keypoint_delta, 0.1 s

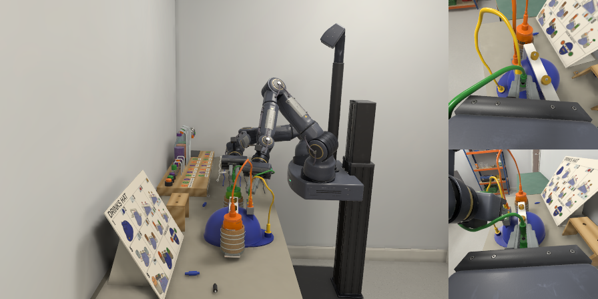R 46 449 1527, -5 34 -94, -100 -1 5, 12. L 111 472 1410, -28 65 -70, -92 1 38, 12. Base. Camera 648, 0 22 98, 100 -2 0

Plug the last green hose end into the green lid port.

R501509500489495500513495498 L500508502510496492488496501 B500500500
